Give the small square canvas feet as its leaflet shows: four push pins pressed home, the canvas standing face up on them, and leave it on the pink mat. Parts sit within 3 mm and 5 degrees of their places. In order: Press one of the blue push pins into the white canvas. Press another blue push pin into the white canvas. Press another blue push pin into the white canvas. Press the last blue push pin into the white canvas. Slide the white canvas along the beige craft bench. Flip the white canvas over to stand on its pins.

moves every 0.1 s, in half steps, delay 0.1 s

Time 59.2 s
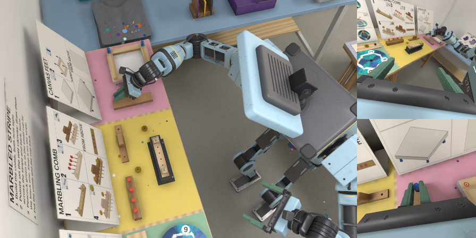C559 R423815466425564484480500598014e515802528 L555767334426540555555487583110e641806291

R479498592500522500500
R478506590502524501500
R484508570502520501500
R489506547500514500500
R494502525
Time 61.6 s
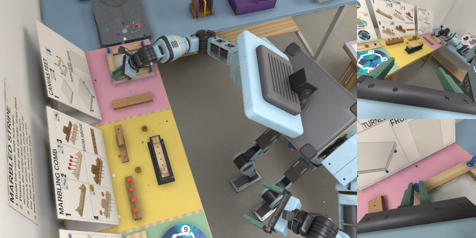C559 R418820496423564498498500600014e525805535 L555767334426540555555487583110e641806291

R500528500
R500534500
R500538500
R500538500
R500530500
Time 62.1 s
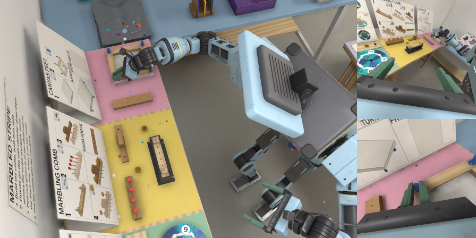C559 R418822496421562498498500600014e526807535 L555767334426540555555487583110e641806291

R500518500
R500506500
R500500500
R500496500
R500500500
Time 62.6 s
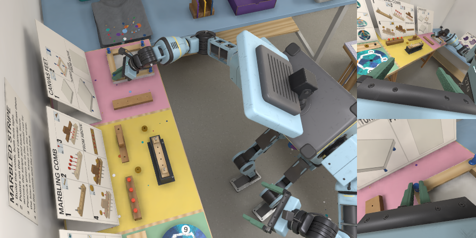C559 R418822496423564498498501600014e525805535 L555767334426540555555487583110e641806291

R500504500
hold
hold
R500504500501500498538
hold
hold
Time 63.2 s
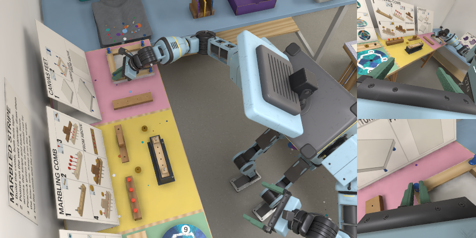C559 R418822496423564498498500600021e525805535 L555767334426540555555487583110e641806291

hold
hold
hold
R504500501500498500500
R518502503501484498500
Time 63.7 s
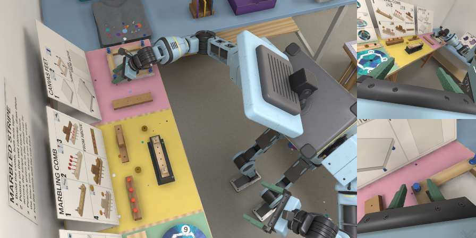C559 R418823496423564498498500600052e525805535 L555767334426540555555487583110e641806291

R534504506501470496500
R541506511502466494500
R541510511502468494500
R539518510501480498500
R534524511
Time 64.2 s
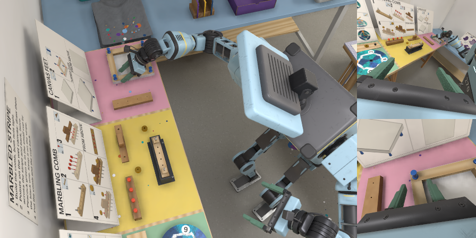C559 R428825499429567480472500596052e536810539 L555767334426540555555487583110e641806291

R520518509
hold
R500500500
hold
R500500500500500500460
R500500500500500500460
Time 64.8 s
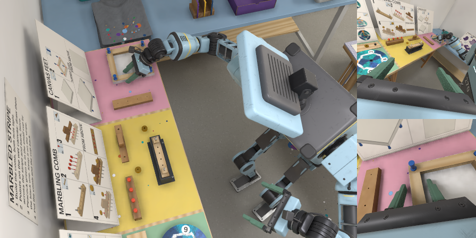C559 R431827500429567480472500596050e539813539 L555767334426540555555487583110e641806291

R500500500500500500460
R500500500500500500470
R504500501
R520500504
R537500509
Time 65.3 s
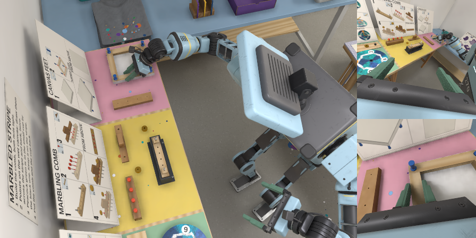C559 R431827500429567479472500596029e540813539 L555767334426540555555487583110e641806291

R548500513498500499500
R551500512
R547500511
R541500511
R523500505
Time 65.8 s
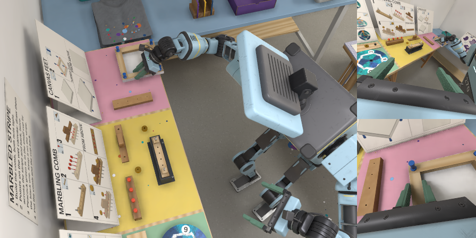C559 R444827503429567479472500596029e552819540 L555767334426540555555487583110e641806291

R508500502
R500500500
hold
R500500500498502499519
hold
hold
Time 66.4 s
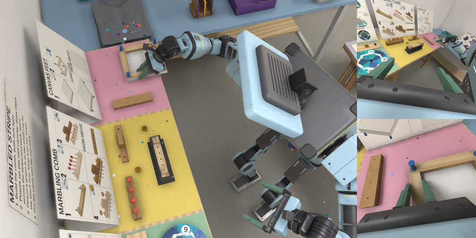C559 R446827503429567479472500596038e553819540 L555767334426540555555487583110e641806291

R500500500500500500500
R500496500
R503476499496500499500
R504454499492502500500
R511448506483506501500
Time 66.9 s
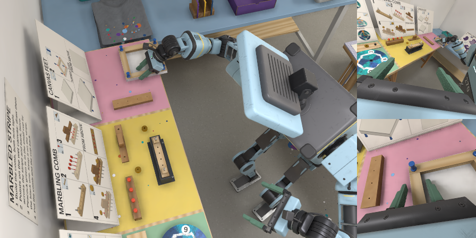C559 R446824503429567478473502596048e551818540 L555767334426540555555487583110e641806291

R517456514474510502500
R518468522470512503500
R516480528468512502500
R518486537466512502500
R520488542465512504500
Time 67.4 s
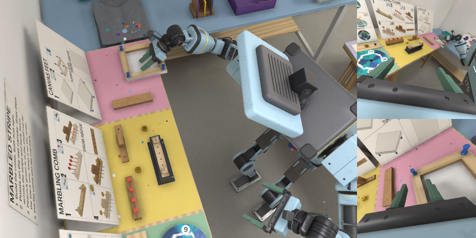C559 R451814509425558469482527595048e557824537 L555767334426540555555487583110e641806291

R520488544465512504500
R520488544466514502500
R522490543468514502500
R523492541467512504500
R525494535465512504500
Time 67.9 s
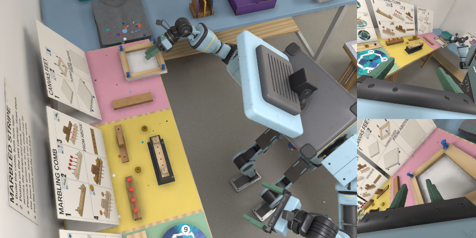C559 R457811521419545462491555583048e564832531 L555767334426540555555487583110e641806291

R527496534466512502500
R532500531468512502500
R537502528468512502500
R541506523465512504500
R542510520465512504500
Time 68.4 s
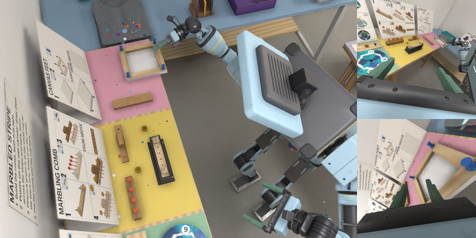C559 R465811529414530459498579562048e572839523 L555767334426540555555487583110e641806291

R543514518468512502500
R541516515468512502500
R536520511466514502500
R527526508465512504500
R515534507465512504500
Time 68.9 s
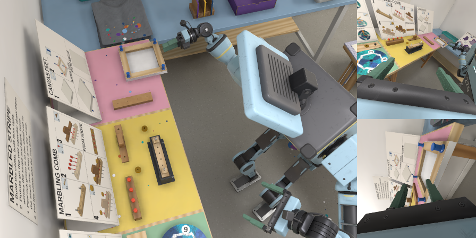C559 R476816533408515463502594534048e580846511 L555767334426540555555487583110e641806291

R505542506466512502500e502528442
R499546502466512502500
R492544500468512502500
R478534495477508501500
R466522494487506502500
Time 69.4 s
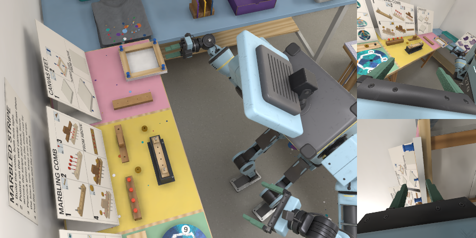C559 R476827534404502471501600503048e579852498 L555767334426540555555487583110e641806291

R459510489
R457502489
R473500492
R490500497
hold
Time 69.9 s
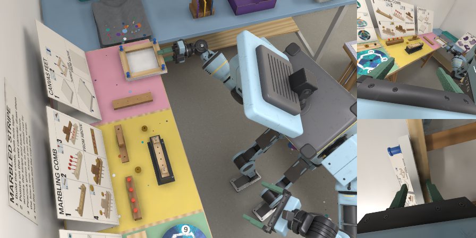C559 R467829531404500472500600500048e574853497 L555767334426540555555487583110e641806291

hold
R500500500500500500460
R500500500500500500460
R502500501500500500460
hold
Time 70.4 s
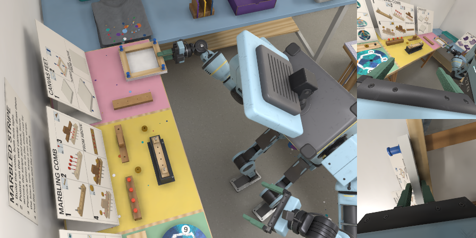C559 R467829531404500472500600500017e574853497 L555767334426540555555487583110e641806291

R500500500
hold
R500488500
R500466500e493498510
R496440499508500502500e487494521
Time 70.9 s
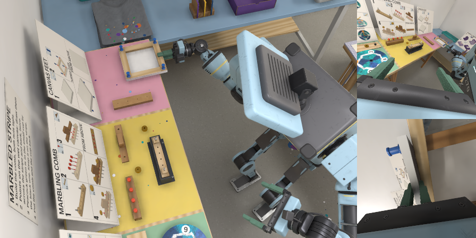C559 R467826532404501472501600500015e574853498 L555767334426540555555487583110e641806291

R487418496522500509500e481488534
R481410494534500513500e474482542
R477410493536500513500e469480547
R477424493536500513500e468480542
R479446493538500512500e473484531
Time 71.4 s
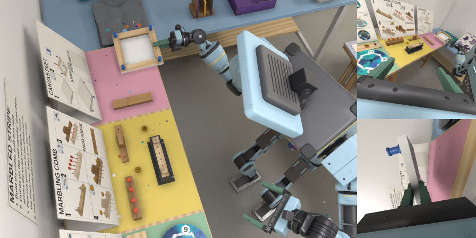C559 R462804530404501472493596528015e567848509 L555767334426540555555487583110e641806291

R485468495552500516500e485488520
R494486498573498523500e500492515
R500496500588498528500
R500498500593500529500
R500500500595500530500
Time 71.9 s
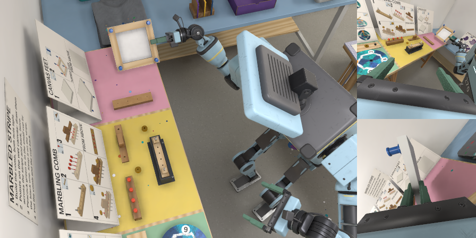C559 R460800530404501472477552582015e567845514 L555767334426540555555487583110e641806291

R500500500595500530500
R500498500595500530500e508494507
R500498500595498530500
R502500501593498529500
R502500501594500527500
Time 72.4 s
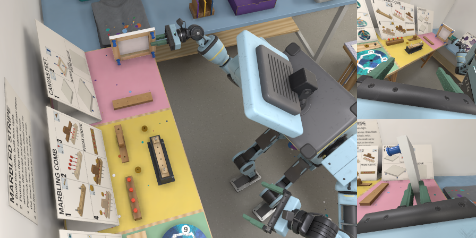C559 R460800530404500472474462589015e571843517 L555767334426540555555487583110e641806291

R501498498596500528500e506496506
R500498500595500530500
R489506496582500526500
R471518493559500519500
R457532489544498514500
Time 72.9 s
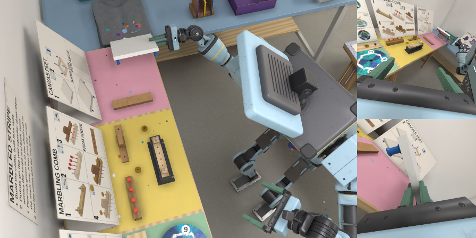C559 R458802529404500473490407535015e571842519 L555767334426540555555487583110e641806291

R454548488536500511500
R459556489536500513500
R469558490536500513500
R481546494529500509500
R492522498
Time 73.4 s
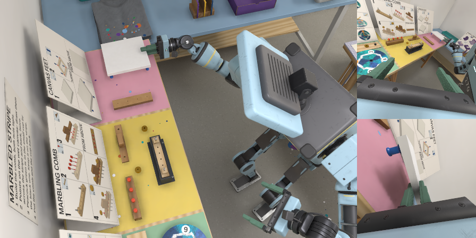C559 R448816526404500472499400503015e567845515 L555767334426540555555487583110e641806291

R500502500504500501500
hold
hold
hold
R500512500
R500526500499500502500e499510483
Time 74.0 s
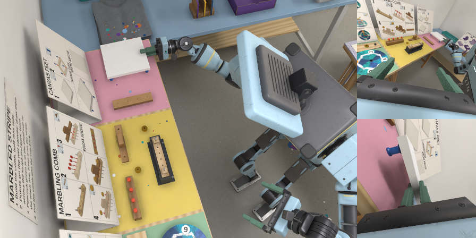C559 R448816526404501472499400501015e567845514 L555767334426540555555487583110e641806291

R500528500e498512480
R500520500
R500514500
R500510500
hold
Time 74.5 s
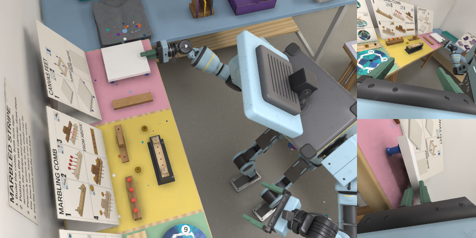C559 R448822526404500472500400501015e567847511 L555767334426540555555487583110e641806291

hold
hold
R500502500498500499517
R506500502
R533500508
R565498518500500500500
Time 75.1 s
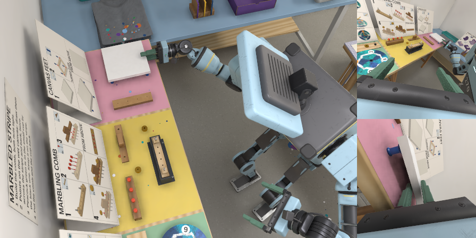C559 R449823527404500472500400501032e570847511 L555767334426540555555487583110e641806291

R585500524
R588498526
R577500522e555500486
R562500517e540500485
R535498509
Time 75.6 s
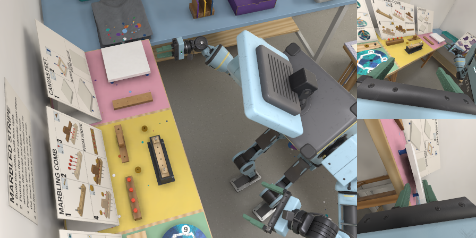C559 R470823533404500473500400501032e586847508 L555767334426540555555487583110e641806291

hold
hold
hold
hold
hold
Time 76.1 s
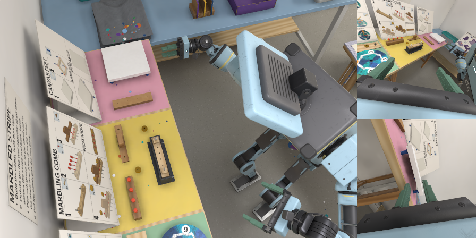C559 R473822533404500472500400501032e587847508 L555767334426540555555487583110e641806291

hold
hold
hold
hold
hold
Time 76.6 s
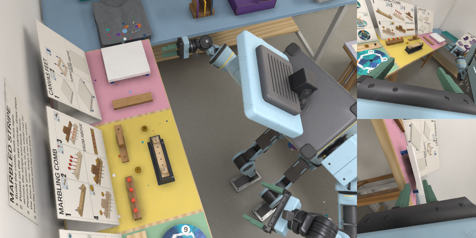C559 R473822533404500472500400501032e587847508 L555767334426540555555487583110e641806291

done
